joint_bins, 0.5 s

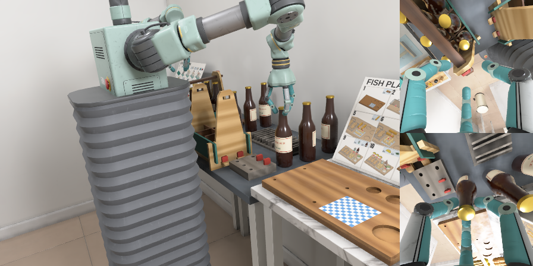R joints 111 40 -127 107 -102 76 -91, 481 -230 214, 0 0 -100, 63 -77 0, 32, tips 0 -24 146, 21 12 146, -20 11 147. L joints 106 70 -85 130 -116 124 -72, 347 319 348, 0 -3 -100, 0 -100 3, 63, tips 0 39 147, 34 -20 147, -34 -20 147. Torso joints 494. Base. Camera -257 -1132 538, 39 86 -31, 89 -44 -11

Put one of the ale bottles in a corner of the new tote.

128 128 128 128 128 128 128 18 128 135 126 121 123 125 136 123 124 128 128 128 128 128 128 128 112 128 128 128 128 128 128 128 128 128 128 128 128 128
